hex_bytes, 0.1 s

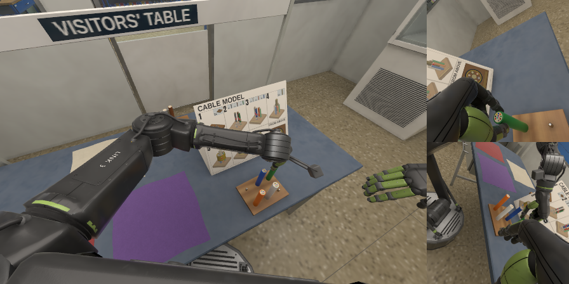R 469 405 141, 0 100 0, -98 0 18, 96, tips 15 -12 123, 21 106 124, 4 106 125, -13 107 122, -28 104 102. L 226 492 301, 0 100 0, -64 0 -76, 5, tips 15 -32 124, 17 -61 126, 6 -44 66, -10 -40 59, -21 -40 53. Base. Head 5 50. Camera 1406, 0 77 64, 100 0 0

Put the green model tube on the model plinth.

8008008008008008000008008008008008008008008008008008008008008008008037FF7D1800800800FFF8008008008008008008008007EE8008008007FB7F37F1800800800800800
